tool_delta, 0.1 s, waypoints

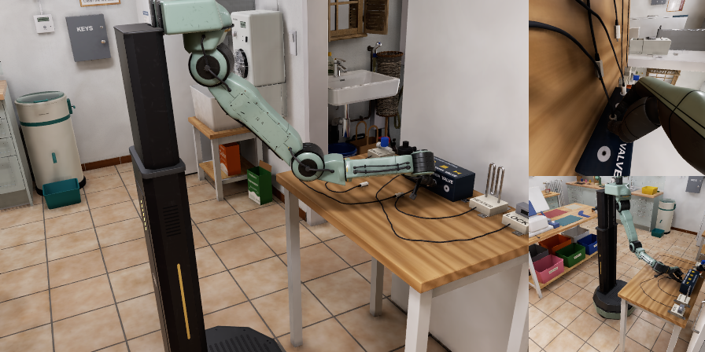R 539 704 1541, 70 60 38, -46 -3 89, 0, tips 22 44 147, 21 71 149, 9 54 76, -13 51 67. Base. Camera 753, -2 39 92, 100 5 0

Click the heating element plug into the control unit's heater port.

R501499501505499502500t504536483i508462480m500500500r500500500 B500500500
